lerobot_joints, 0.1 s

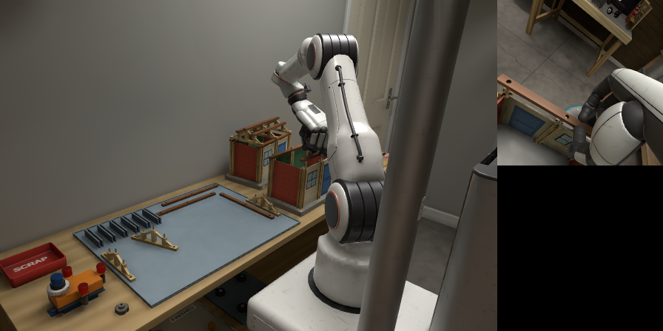R joints 38 37 72 -67 124 101, 435 -431 189, 0 -3 -100, -100 -1 0, 0, tips 25 53 153, 26 83 155, 9 64 89, -15 60 80, -31 59 72. Torso joints 580. Base. Camera -208 623 616, 63 -69 -36, -73 -68 4
{"j1.pos": 38.4, "j2.pos": 37.2, "j3.pos": 72.0, "j4.pos": -66.5, "j5.pos": 123.7, "j6.pos": 100.7, "grip.pos": 0, "thumb_x.pos": 24.8, "thumb_y.pos": 52.8, "thumb_z.pos": 153.5, "index_x.pos": 25.6, "index_y.pos": 82.7, "index_z.pos": 155.5, "middle_x.pos": 9.1, "middle_y.pos": 63.9, "middle_z.pos": 88.5, "ring_x.pos": -14.6, "ring_y.pos": 60.2, "ring_z.pos": 79.9, "little_x.pos": -31.4, "little_y.pos": 59.1, "little_z.pos": 72.2, "t1.pos": 580.0, "forward.pos": 0.0, "left.pos": 0.0, "turn_left.pos": 0.0}

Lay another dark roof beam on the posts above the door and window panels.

{"j1.pos": 38.4, "j2.pos": 37.1, "j3.pos": 72.5, "j4.pos": -66.0, "j5.pos": 122.8, "j6.pos": 101.4, "grip.pos": 0, "thumb_x.pos": 25.9, "thumb_y.pos": 64.8, "thumb_z.pos": 147.6, "index_x.pos": 27.8, "index_y.pos": 70.2, "index_z.pos": 148.9, "middle_x.pos": 9.1, "middle_y.pos": 63.9, "middle_z.pos": 88.4, "ring_x.pos": -14.9, "ring_y.pos": 60.5, "ring_z.pos": 79.8, "little_x.pos": -30.3, "little_y.pos": 59.1, "little_z.pos": 72.8, "t1.pos": 580.0, "forward.pos": 0.0, "left.pos": 0.0, "turn_left.pos": 0.0}
